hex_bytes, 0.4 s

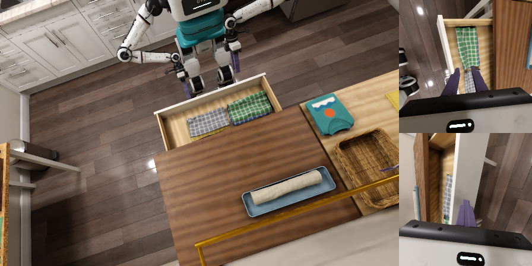R -244 1230 713, 24 63 -74, -19 78 60, 0. L 66 1040 764, 13 90 -41, 28 -43 -86, 36. Base. Camera 1976, -13 93 34, 99 14 0

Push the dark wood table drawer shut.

7F380F8AD8397FF805FFF86A8017CA800800800B8C800800800
